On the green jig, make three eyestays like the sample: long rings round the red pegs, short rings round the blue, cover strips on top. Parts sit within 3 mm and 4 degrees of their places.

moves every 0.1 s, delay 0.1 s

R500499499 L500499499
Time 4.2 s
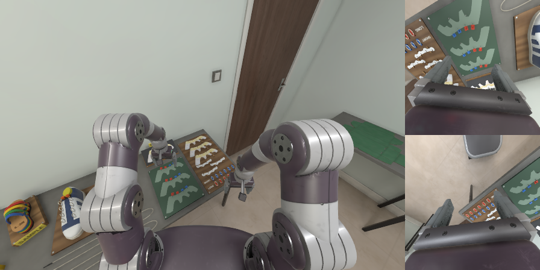C544 R543662323500600500400500501094e546543289 L451661360500600500400500502094e453555310

B501500503
B504501512
B508502524
B512503535
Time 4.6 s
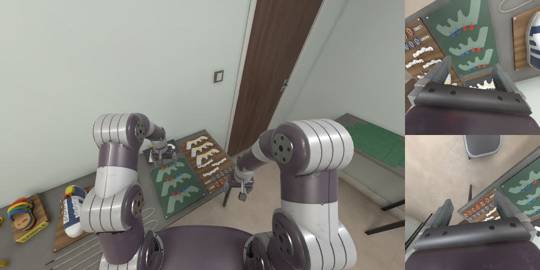C544 R542662323500600500400500501094e546543290 L451660360500600500400500502094e453555311

B516504545
B520506555
B522507563
B524507569
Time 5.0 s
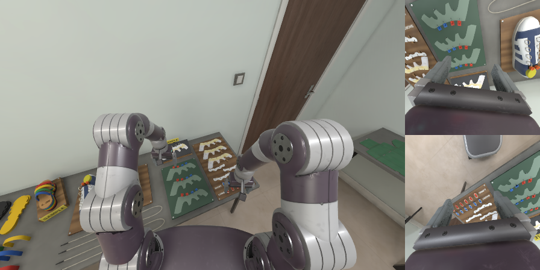C544 R542662323500600500400500501094e546543289 L451661360500600500400500502094e453555310

B525507574
B526508576
B527508577
B526508576
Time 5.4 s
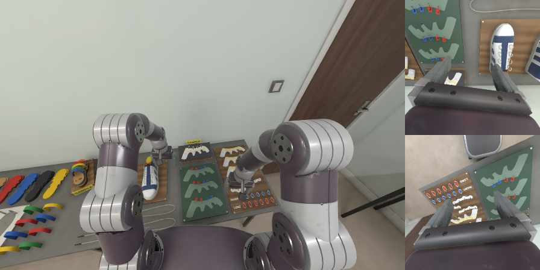C544 R542662323500600500400500501094e546543289 L451661360500600500400500502094e453555310

B525508573
B523507568
B521506561
B518505553
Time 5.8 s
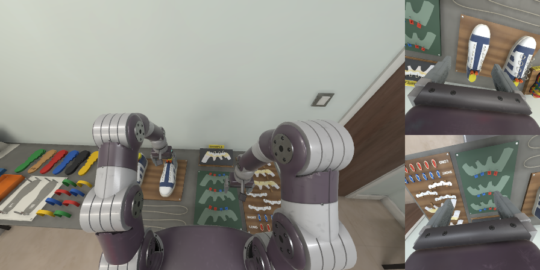C544 R543662322500600500400500501094e547543288 L451661359501600500400501502094e453554309

B516504544
B512503533
B507502522
B503501510
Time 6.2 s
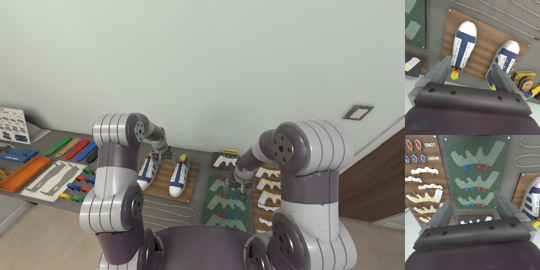C544 R543662322500600500400500501094e547543288 L451661359501600500400501502094e453554309

hold
hold
hold
hold
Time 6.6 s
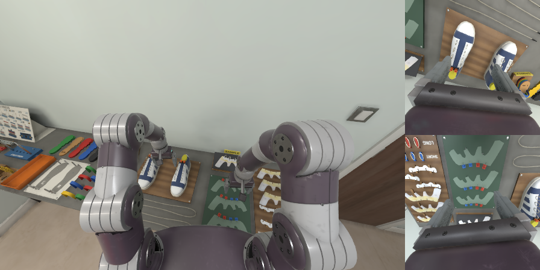C544 R542662323500600500400500501094e546543289 L451661360500600500400500502094e453555311

hold
hold
hold
R504502501500501500460
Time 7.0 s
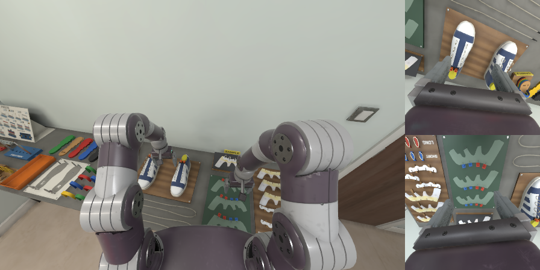C544 R543662323500600500400500501094e546543289 L451661359500600500400500502094e453555310

R510506504500503500460
R517512508500506500460
R524518512500508500500
R530522516501510500500
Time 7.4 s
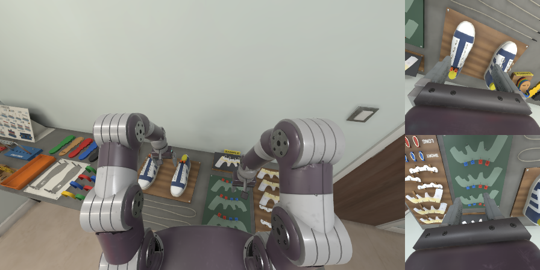C544 R550667327500600499400500509050e550547296 L451661360500600500400500502094e453555310

R534524517501511499500
R535524517500511499500
R535524517500511499500
R535525518501511499500
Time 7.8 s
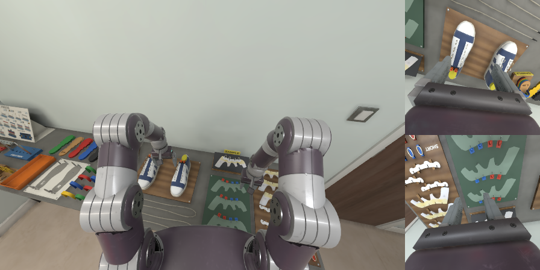C544 R564678334500600499403500526050e559556307 L451661359500600500400500502094e453554310

R535525518501512499500
R535525518501512499500
R536525518501511499500
R536526518501511499500
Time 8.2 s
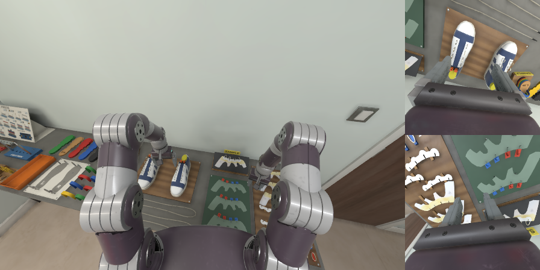C544 R580689343500600499409500542050e570568316 L451661359500600500400500502094e453554310

R535527518501512499500
R534529518501512499500
R534531518501511499500
R530531516500510499500
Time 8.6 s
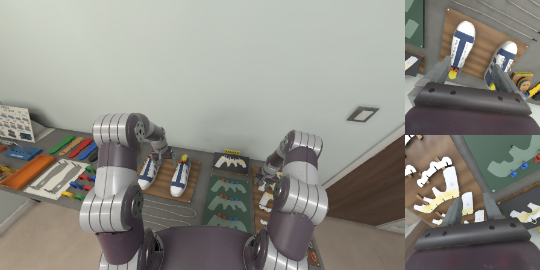C544 R595703351500600500418500557050e581583321 L451661359500600500400500502094e453554310

R525527514501508499500
R517520509501505499500
R510512505501504499500
R504505502
